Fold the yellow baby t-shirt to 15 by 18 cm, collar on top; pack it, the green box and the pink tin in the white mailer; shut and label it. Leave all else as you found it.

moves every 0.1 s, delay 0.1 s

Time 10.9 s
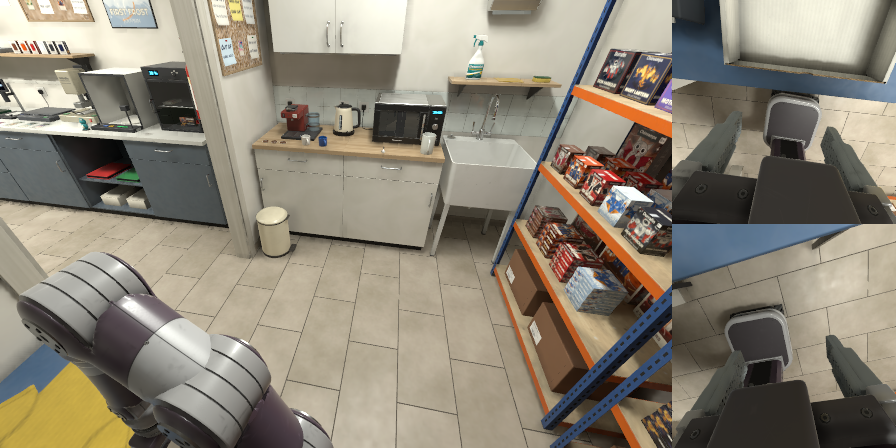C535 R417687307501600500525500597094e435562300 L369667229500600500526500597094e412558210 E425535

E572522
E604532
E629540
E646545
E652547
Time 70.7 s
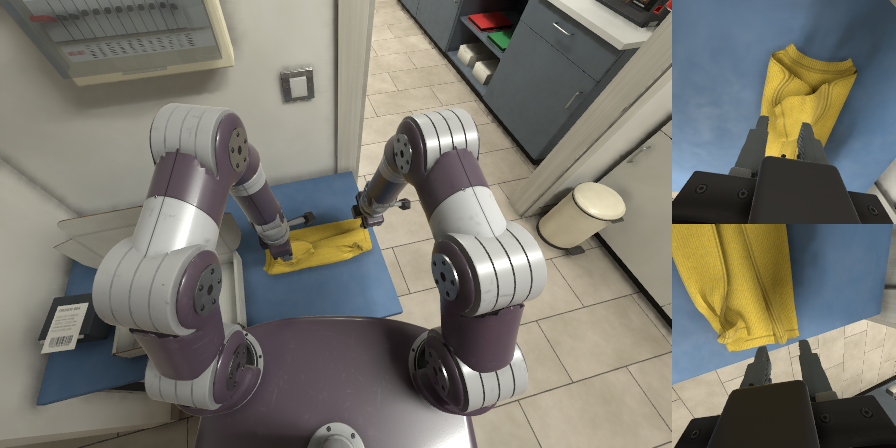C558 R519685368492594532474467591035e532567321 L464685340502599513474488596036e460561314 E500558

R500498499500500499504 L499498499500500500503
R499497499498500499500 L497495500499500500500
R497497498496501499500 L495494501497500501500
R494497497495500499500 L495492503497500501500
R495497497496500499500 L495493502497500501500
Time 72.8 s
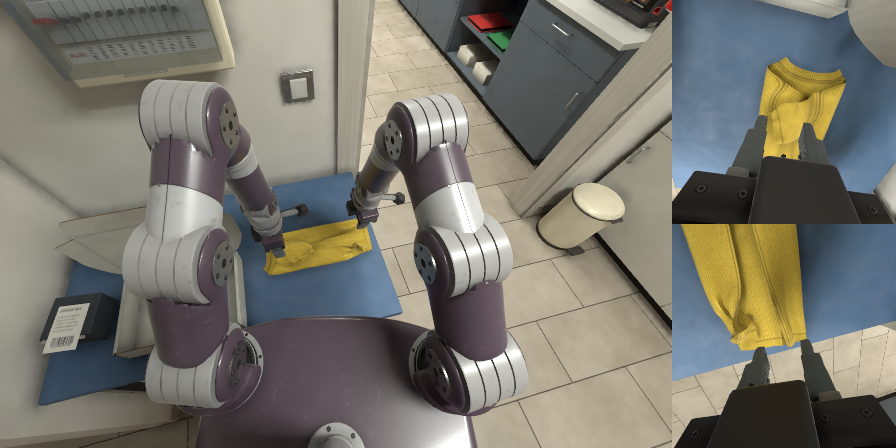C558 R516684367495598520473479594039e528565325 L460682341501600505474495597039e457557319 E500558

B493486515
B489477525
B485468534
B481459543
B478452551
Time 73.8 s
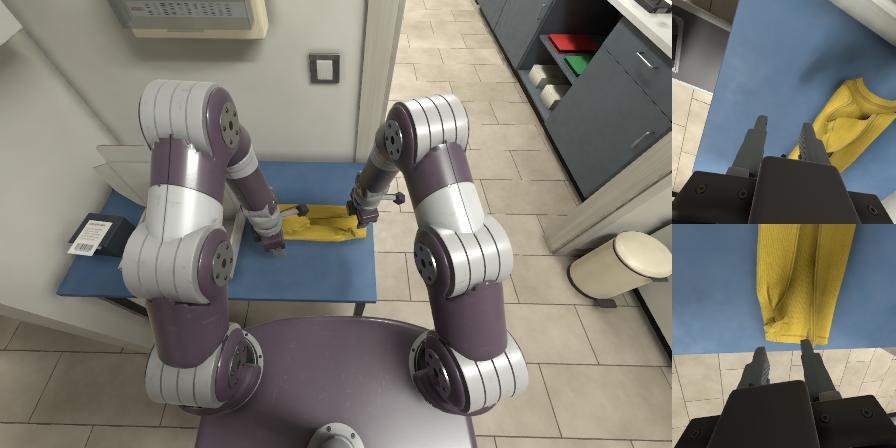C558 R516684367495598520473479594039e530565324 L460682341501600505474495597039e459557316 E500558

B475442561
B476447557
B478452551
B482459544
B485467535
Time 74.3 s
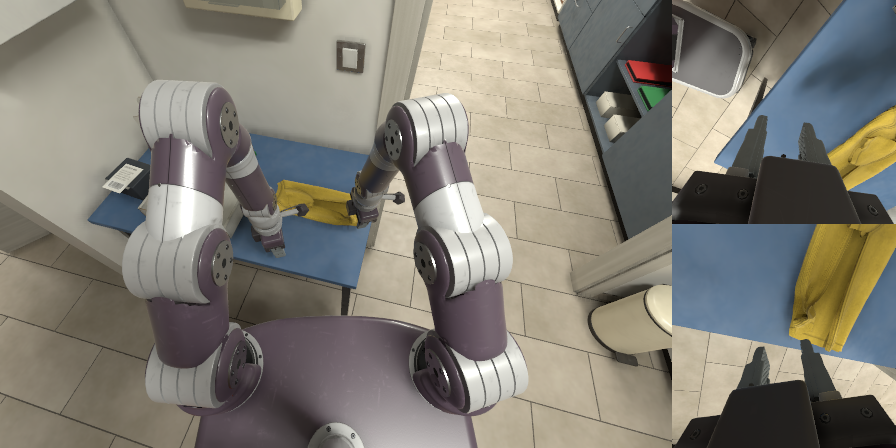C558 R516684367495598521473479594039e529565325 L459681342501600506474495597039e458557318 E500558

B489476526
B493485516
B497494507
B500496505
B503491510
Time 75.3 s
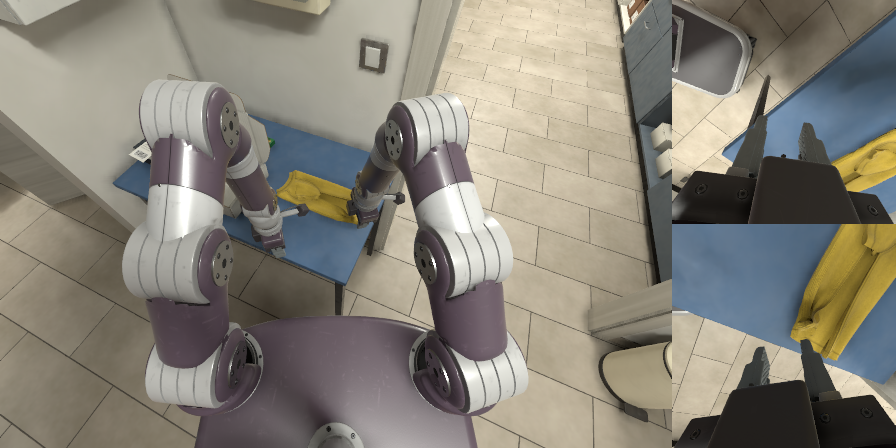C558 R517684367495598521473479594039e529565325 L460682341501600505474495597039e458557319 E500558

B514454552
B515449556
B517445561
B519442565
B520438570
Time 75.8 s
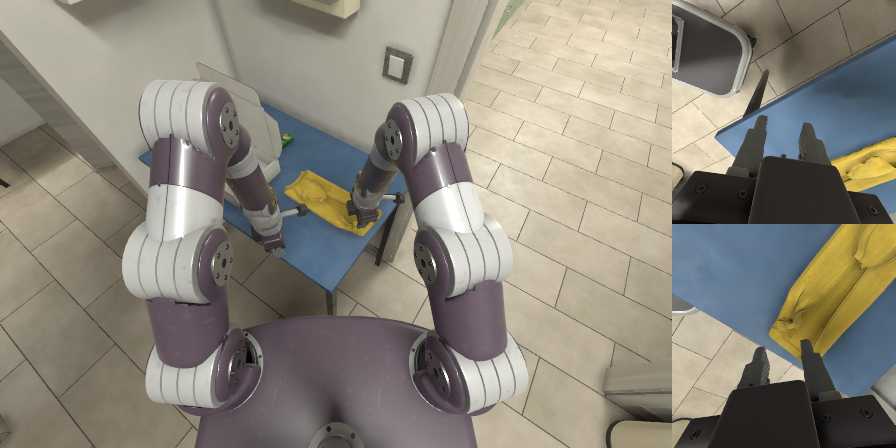C558 R516684367495598521473479594039e530565327 L460682342501600506474495597039e459557319 E500558

B520436572
B521434574
B522433575
B523432576
B523431578
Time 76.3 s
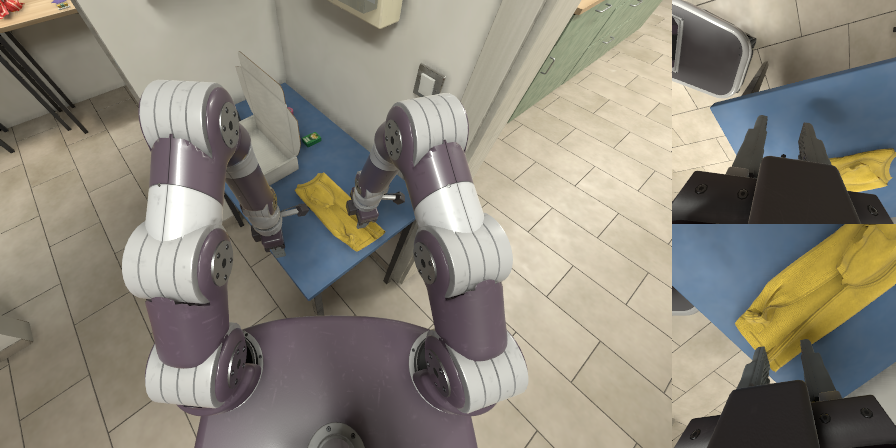C558 R516684367495598521473479594039e530565327 L460681342501600506474495597039e459557319 E500558

B522433576
B521434574
B521436572
B520438570
B519441566
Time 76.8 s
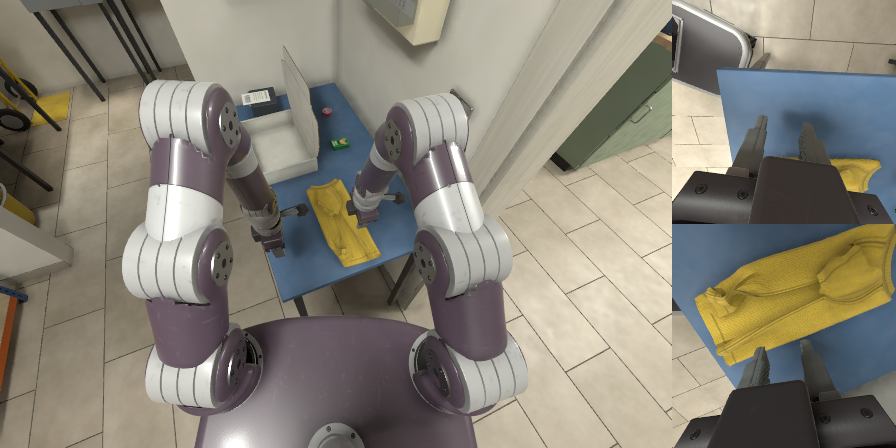C558 R516684367495598521473479594039e529565327 L459681342501600506474495597039e458557319 E500558

B517445562
B516448558
B514453552
B513458547
B511464540
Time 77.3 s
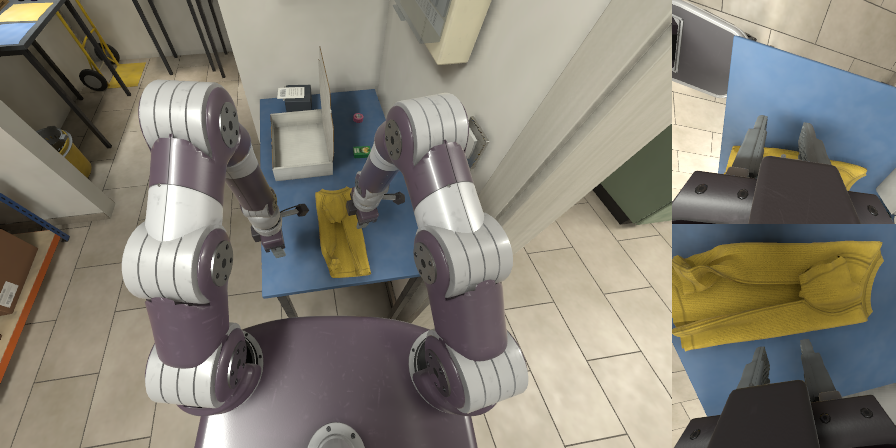C558 R516684367495598520473479594039e528565325 L459682341501600505474495597039e457557319 E500558

B509469534
B506476527
B505482520
B503488513
B502495506
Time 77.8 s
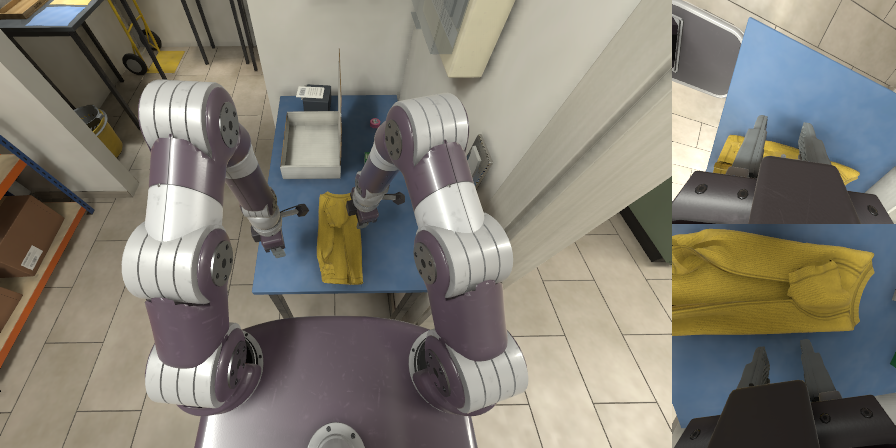C558 R516684367495598521473479594039e528565325 L459681341501600506474495596039e457557319 E500558

B508499501
B521499499
B533498500
B536498500
B529498500
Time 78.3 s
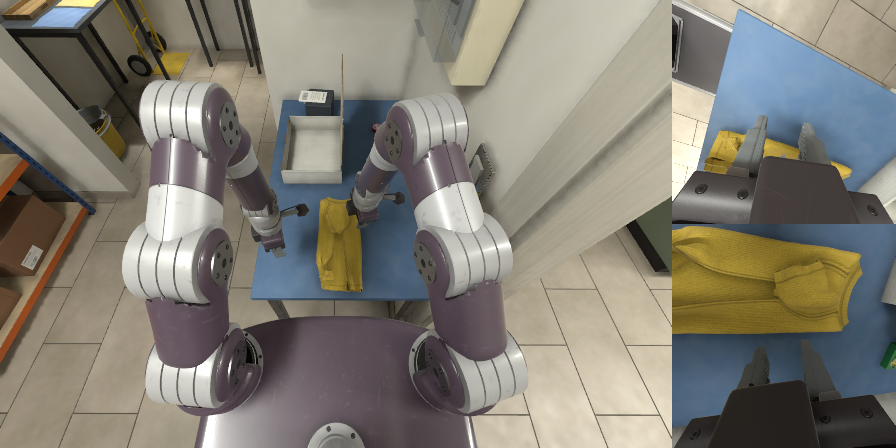C558 R516683368495598521473479594039e529565328 L460681342501600506474495596039e458557322 E500558

B514499500
hold
hold
hold
hold
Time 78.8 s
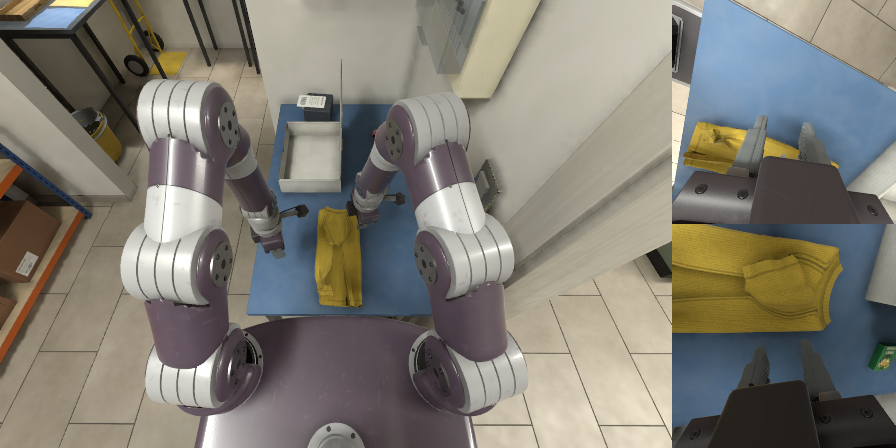C558 R516683367495598521473478594039e529564325 L460681341501600506474495596039e457556319 E500558

hold
hold
hold
hold
hold
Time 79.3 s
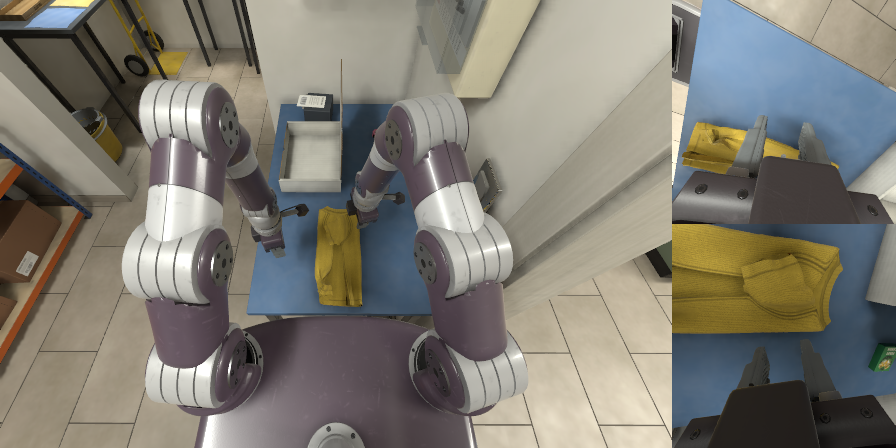C558 R516684367495598521473479594039e529565324 L460682341501600505474495597039e457557318 E500558

R500500501 L501500502500504500500
R500501502499501500500 L501500505500509500500
R500502502 L501499507500513501500
R500502503499501500500 L501499507499517501500
R500503503498502500500 L502500508499519501500
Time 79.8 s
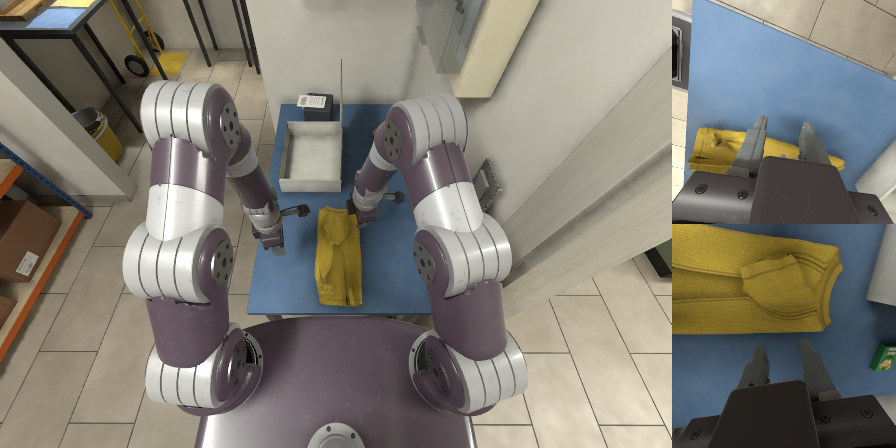C558 R516684368495598520474480594039e528566325 L460682343501600505486495599039e457557319 E500558

R500503503 L502500509499519500500
R500503503499501501500 L502500509499518500500
R500503503499501501500 L502501509500518501500
R500502503499502500500 L503501509500519501500
R500502503499502500500 L503500509500519501500
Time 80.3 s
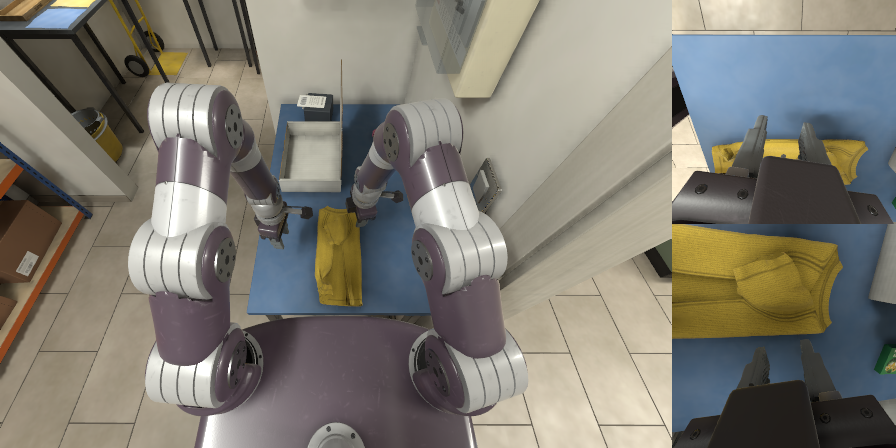C558 R516686370495598517476482596039e529569327 L461682348501600503521497598039e458560321 E500558

R500502503498501500500 L503500509500518501500
R500502504498501501497 L503501509499518501497
R500503504499502501500 L503501509499518500500
R500503504499502500500 L503501509499519500500
R500503503499501500500 L503501509500519501500
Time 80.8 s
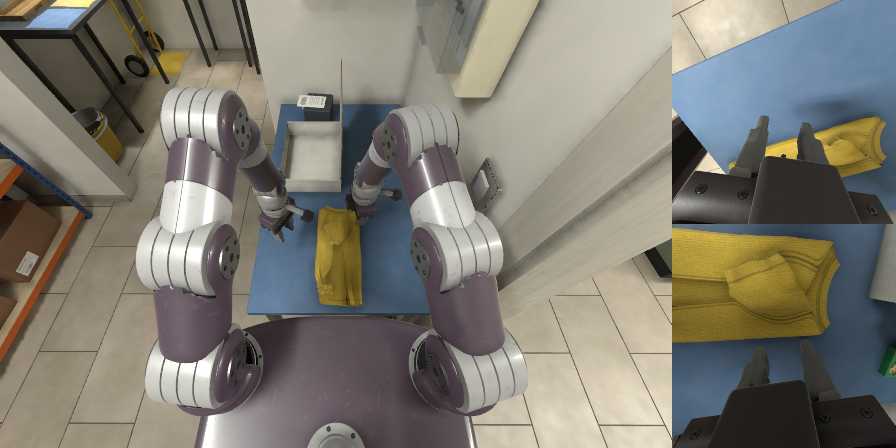C558 R515688373495599514480485597039e529572329 L462683354501600501557499582036e459563324 E500558

R500502503499501500500 L503501509500518501500
R500502503499502500500 L503501509500518500500
R500502503498502500500 L504501510500519500500
R500502503 L504502510500519500500
R500503503499501501500 L504502510500519500500
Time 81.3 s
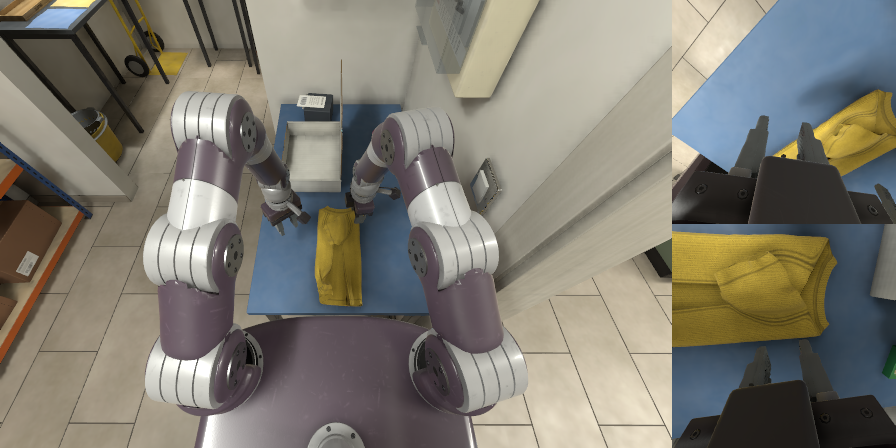C558 R515690375495599511483488598036e529575331 L464684360500600500583500556036e460566326 E500558

R499503503499501501500 L505502510500518500500
R499502503499502500500 L505503510500518500500
R500502503499502500500 L505503510501518500500
R500503503498501500497 L505502511501519500497
R500503504498501501497 L505502511501519500500
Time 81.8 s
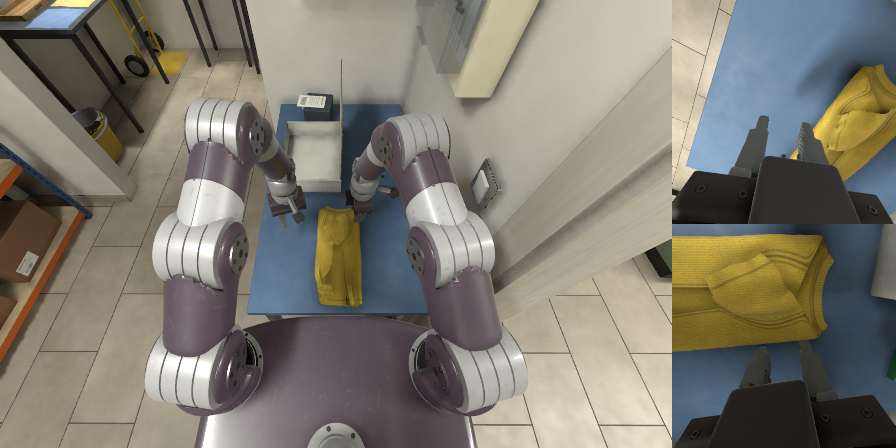C558 R515692377495599509485490598036e529577332 L466686365500600500596500528036e461569328 E500558

R500503503499502501500 L506503510500518500500
R500502503499502500500 L506504510500518500500
R500502503499501500500 L506504510500519500500
R499502504499501500500 L506504510500519500500
R500502503499501500500 L506503509501518500500
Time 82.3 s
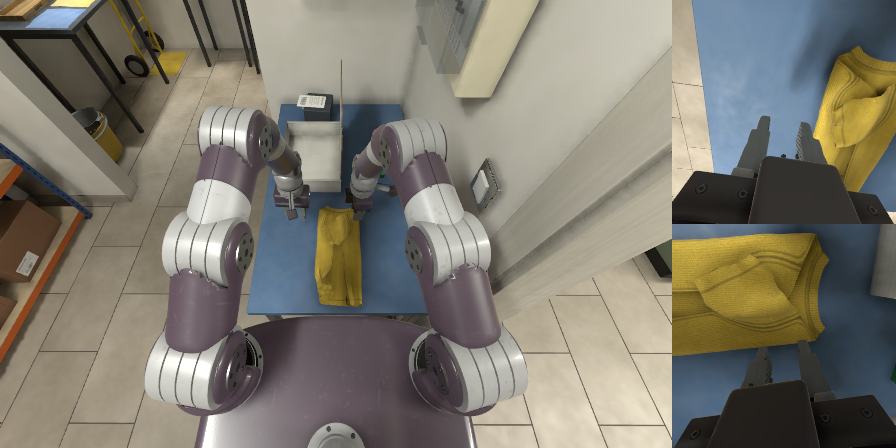C558 R515694379495600506488493599033e529581334 L469689372500600500600500491033e463574331 E500558

R500502503499501500500 L506503509501518500500
R500503503498502501500 L507504509500518500500
R500503504 L507504508500519500500
R500503503499501500500 L506504507500519499500
R500502503499502500500 L507504507501518499500
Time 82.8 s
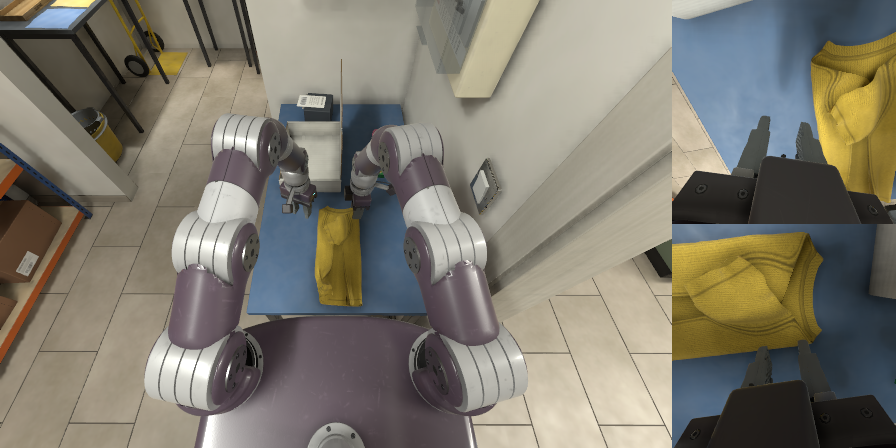C558 R515696381494600503491496599033e529586336 L473691378500600500589500454033e465581333 E500558

R499502503499502500497 L507504507501518498497
R499502503498501500500 L508504507500518498500
R499502504498501500500 L508504507500519498500
R500503503499502501500 L508505506500519498500
R500503503499502501500 L508505506500518499500
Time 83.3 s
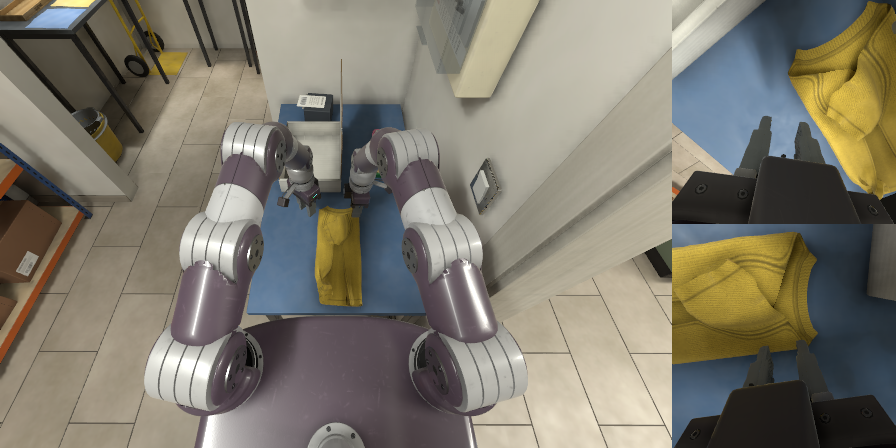C558 R514697384494600500493500600030e529589337 L477694382503600499570497428030e466585335 E500558

R500502503499501500500 L508505505500518499500
R500502503499501500500 L509505506501518498500
R499502503499501500500 L509505505500519498500
R500503503498502500500 L509505505500519498500
R500502503 L509505505500518498500
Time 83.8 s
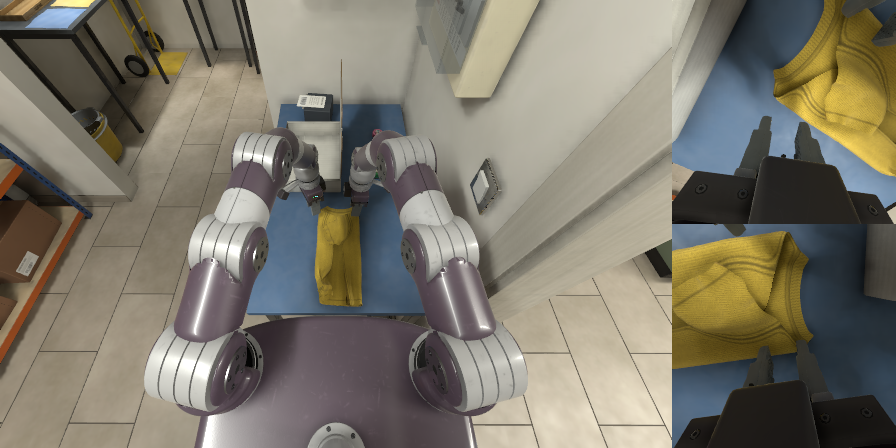C558 R514700386494600497496502600030e530595338 L482698385505600497536495407030e468594337 E500558

R500503503499501501500 L510506504500518498500
R499502503499501501500 L509506503501517498500
R500502502499501500500 L507504503501514499497
R500500502499501500500 L506502502500511499497
R500500501 L504502500500508499500
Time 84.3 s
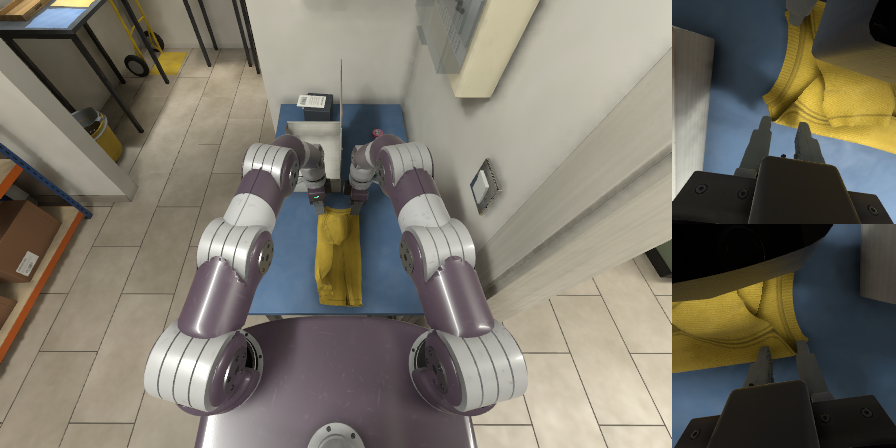C558 R514701388493600495498505600030e530598339 L486701388507600495508495400027e470599338 E500558

L502501500
L500500499500501500500
hold
hold
hold
hold
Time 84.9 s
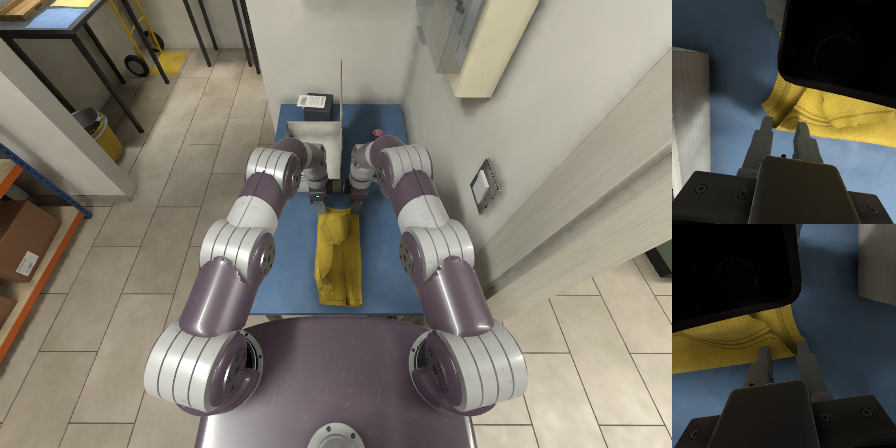C558 R514701389493600494499505600030e530600339 L487702388507600495501494400027e470601338 E500558

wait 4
R500501499 L500500498
R500503499 L500502498
R500504498 L501504498
R501505498 L501504499
R501505499 L500504499
R500504499501501500500 L500505498
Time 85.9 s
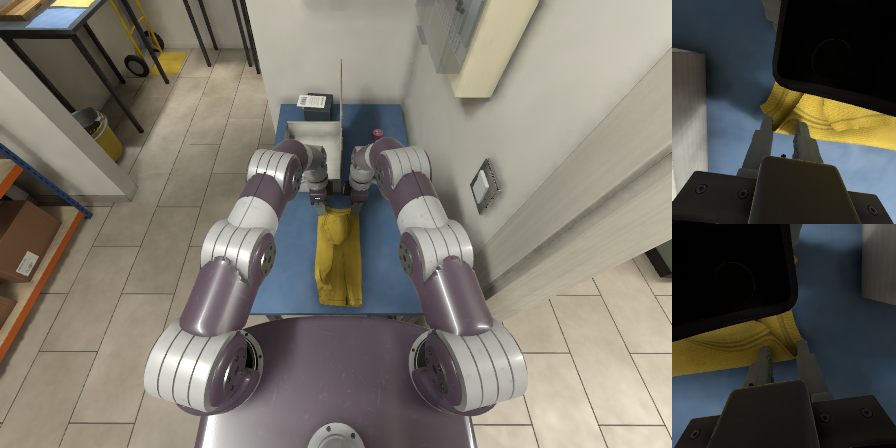C558 R514703388493600494499506600030e530601339 L488703388507600494501494400027e471603338 E500558

R500504499 L500505498
R500504499 L501503498501500500500
L501501499
L500500499
R500499499500500500497
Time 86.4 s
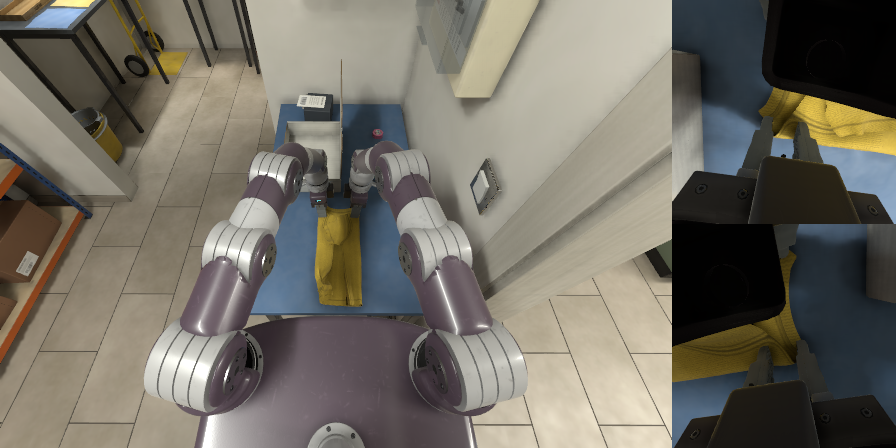C558 R514706388493600495500505600030e530603339 L488706388507600495501495400027e471604338 E500558

hold
hold
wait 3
R500501499 L500501499
R500502499 L500502499
R500502498 L500503498
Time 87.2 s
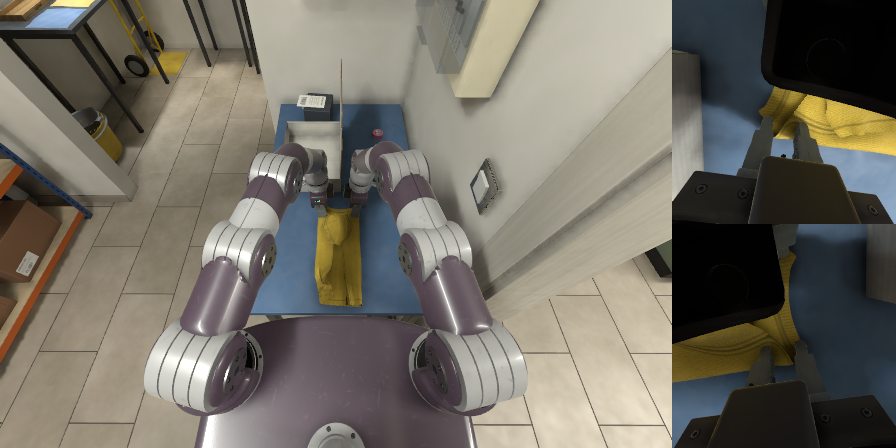C558 R514706389493600495500505600027e530604340 L488706388507600495501495400027e471605338 E500558

R500501498 L500503498
R500501499 L500503499
R500502499 L500503499
hold
hold
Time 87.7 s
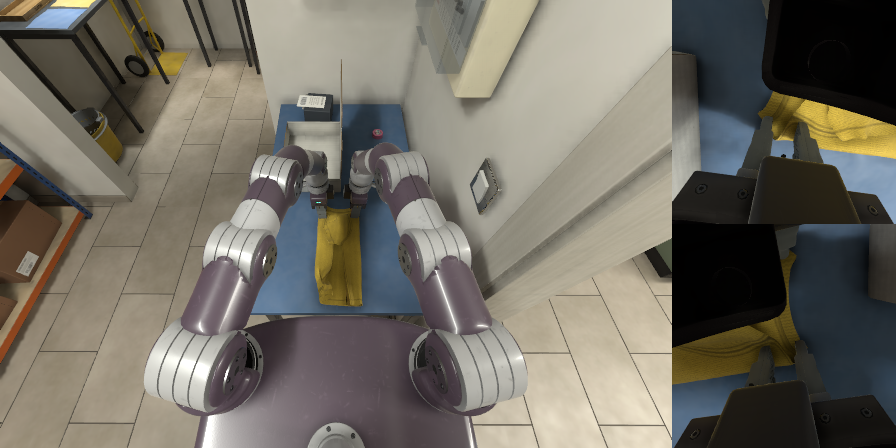C558 R514707389493600495500505600027e530605340 L488708388507600495501495400027e471606339 E500558

R500502499 L500503499
R500503498500500500495 L500503498500500500495
R500503497 L500503497
R500502496500500500495 L500502496500500500494
R500502496 L500503496
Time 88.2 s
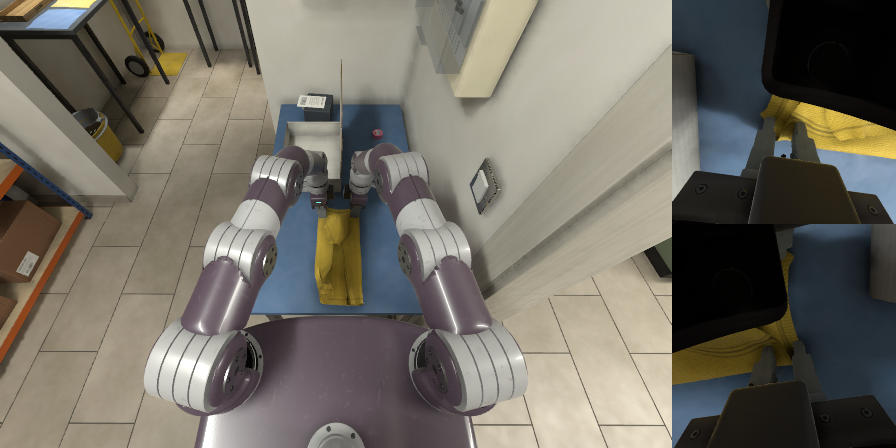C558 R514707389493600495500505600022e530605340 L488708388507600495501495400022e471606339 E500558

R500503496500500500494 L500503496500500500496
R500502495 L500502495
R500502495500500500496 L500503495500500500496
R500503495 L500503495
R500503496500500500497 L500502496500500500496
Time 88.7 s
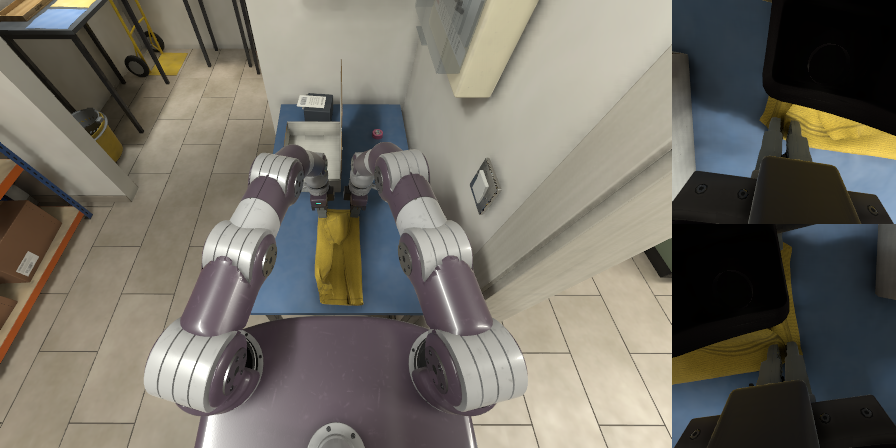C558 R514707387493600495500505600009e530603340 L488707387507600495501495400010e471605338 E500558

R500502495 L500502495
L500503495
R500503496
hold
hold
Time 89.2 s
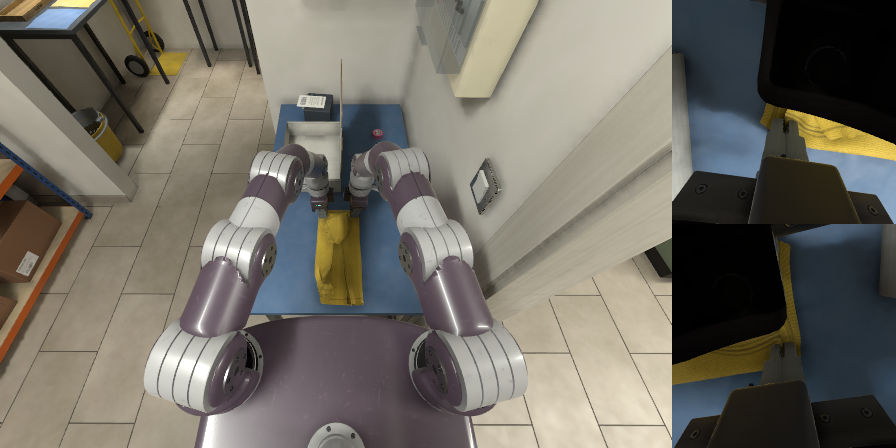C558 R514707386493600496500504600004e530602340 L488707386507600495501495400005e471603338 E500558

hold
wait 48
R500494494500500500500 L499495494501500500500
R500485491502500500500 L499486491502500500500
R500480490503500500500 L500481490503500500500
R500480489503500500500 L500480489503500500500
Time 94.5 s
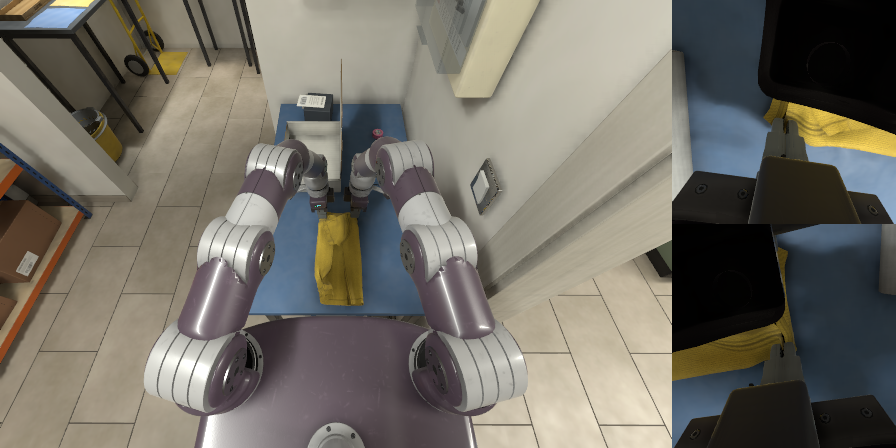C558 R514702383493600498500502600003e529593337 L488703382507600498501498400004e472595336 E500558

R500481489503500500500 L500481489503500500500
R500482488502500500500 L500482488502500500500
R500483487502500500500 L500483487502500500500
R500484486503500500500 L500485486503500500500
R501486484502500499500 L500485485503500500500
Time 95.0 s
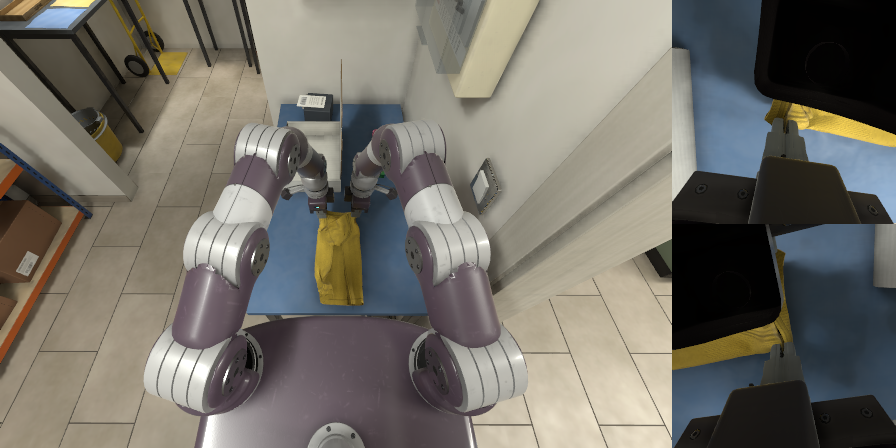C558 R514693377493600504500496600003e529580333 L488694376507600504501504400004e472581332 E500558

R500486484502500499500 L500486484502500500500
R500487483502500500500 L500487483502500500500
R500488483503500500500 L500488483502500500500
R500488482503500500500 L500488482503500500500
R500489481502500500500 L500489481503500500500
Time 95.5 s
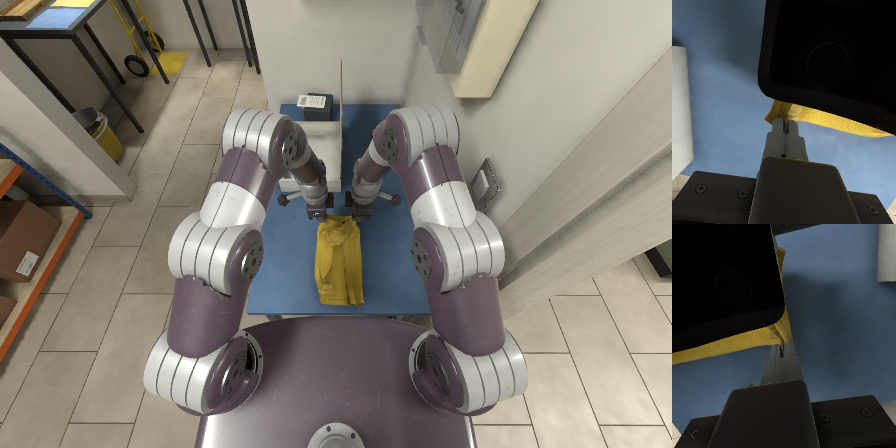C558 R514687369493599509500491600003e529571328 L488687368507599508501508400004e472573327 E500558

R500491481502500500500 L499490480502500500500
R500492480502499500500 L500491480502500500500
R500493479503499500500 L500493480503500500500
R500494479503500500500 L500494480503500500500
R500495479502500500500 L500495479502500500500
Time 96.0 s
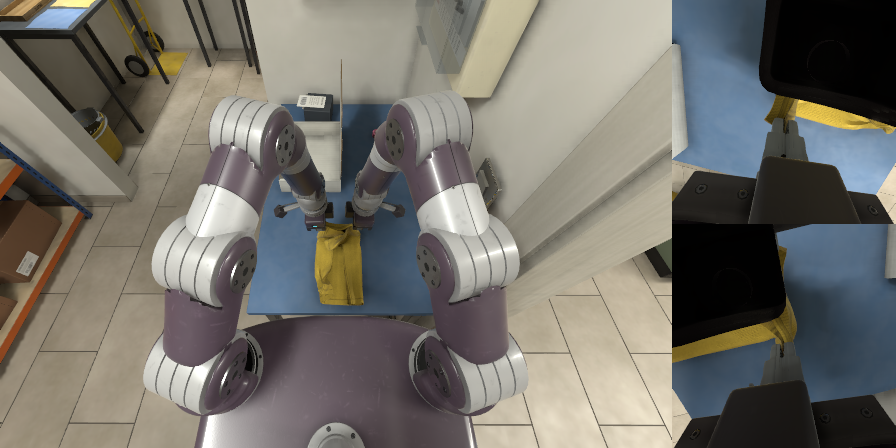C558 R514682358493599514499486599003e528563322 L488683358507599514501514401004e473564321 E500558

R500496479502500500500 L500495479502500500500
R500497479502500499500 L499497479503500500500
R500498479503500499500e498496497 L499498480503500501500e502495487
R500500480503500500500e497497499 L500499480502500501500e498500478
R500501479502500500500e497499500 L500499479503500501500e495505469
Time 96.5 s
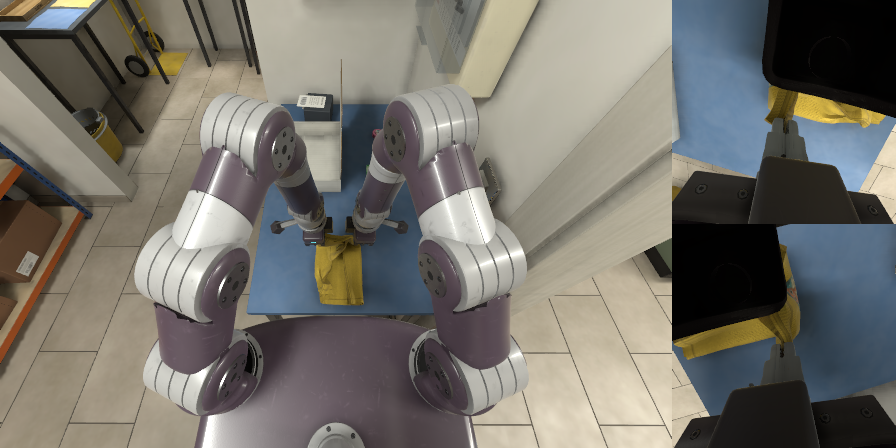C558 R515681348493598519499481598003e526558317 L488681347508598519501519402004e474559315 E500558

R500502479502500500500e497499501 L500501479503500501500e493508466
R499503480503500500500e496500502 L499503478503499500500e493510468
R499504480503500500500e494501501 L499505478502500500500e492511470
R500505481503500500500e495501501 L499506479502500500500e492512471
R500507482503500500500 L499507480502500500500
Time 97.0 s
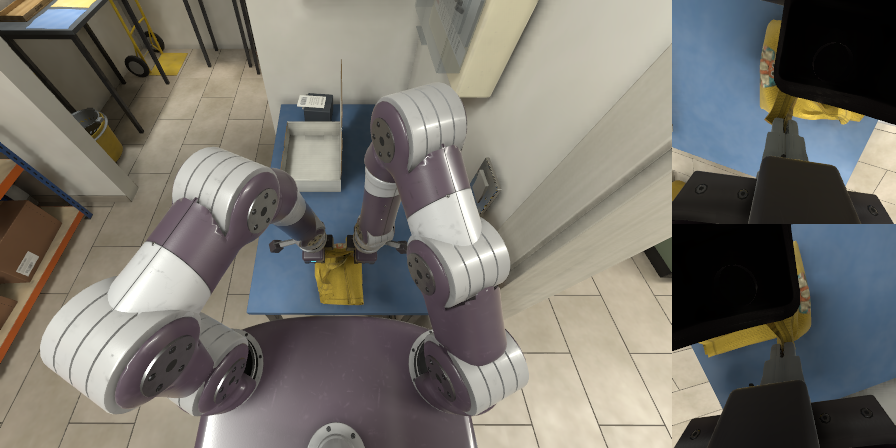C558 R515683336492597524499476597003e522557317 L488683336507597525501525403004e470565294 E500558

R500508482503500499500 L499508481503500500500
R500508484502500499500 L500508483503500500500e495511481
R500508485502500500500 L499508485502500501500
R501509487503500500500 L499509487502500501500
R501509488 L500509488503500500500
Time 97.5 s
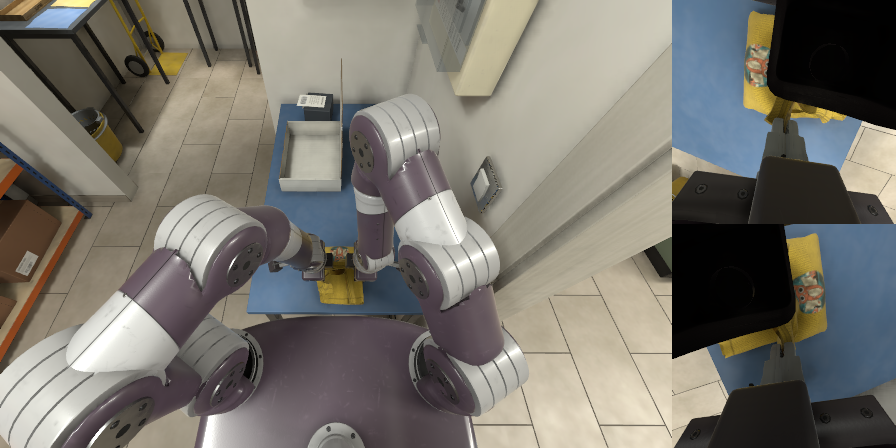C558 R515687328493595529499471596003e515563318 L488687328507595529500529404004e468569284 E500558

R500511488502500500500 L501510488503500499500
R500512488503500500500 L501511488503500499500e507505502
R500513488503500500500 L501513489503500499500
R500514489503500500500 L502514489503500499500e512508506
R500516490503500500500 L501515490503500499500e515509510
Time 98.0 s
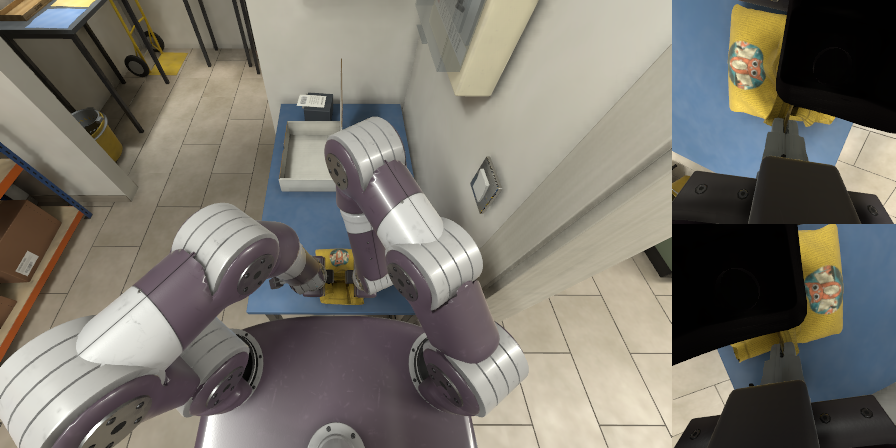C558 R515693323493594533499467594003e509571319 L488693322507594533500533406004e470572284 E500558

R501518491503500501500 L502516491503500499500
R501515493 L502514493503500499500e511513505
R500507496501500500500 L501507496
Re505498487
Re507494487
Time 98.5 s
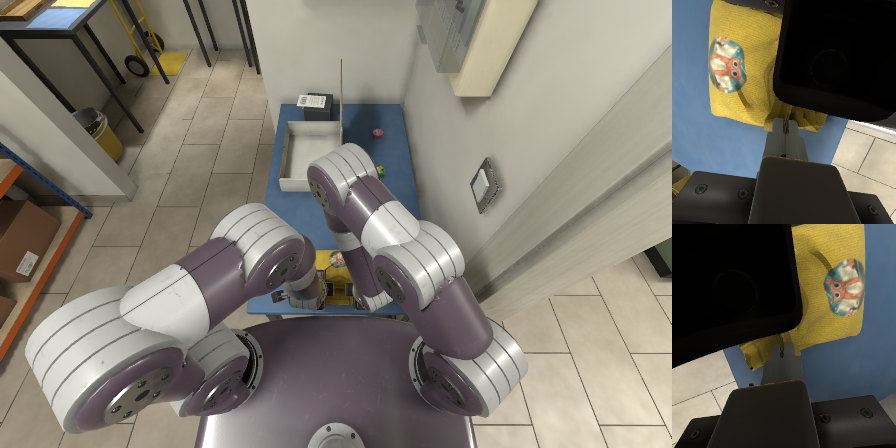C558 R515701319493593536499464593003e502584321 L488700319507593537501537407004e476578288 E500558

Re508493487
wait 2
R500501499501500500500 L500500499500499501500
R499502499 L500501499
R499503498 L500502499e504501504
R500503497499500500509e502502500 L500502498498500500508e505501508
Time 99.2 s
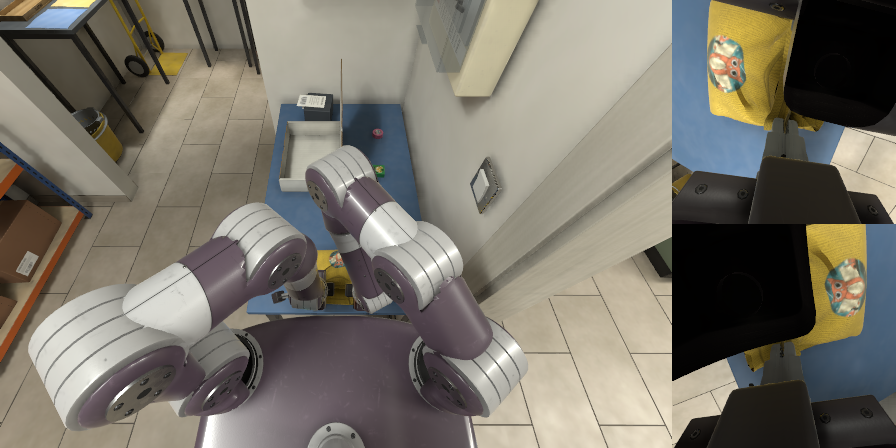C558 R515701319493593537499463593003e501585320 L488700319506593537501537407004e477578289 E500558

R500501496497500500500e506497499 L500501495497500500500e504498506
R501499494496500500508e506493499 L501499493496500500508e502496503
R500498492495500500500e505493498 L501498492495500500500
R500498491495500500506 L500498492495500500506
R500498490494500500500 L500498491495500500500
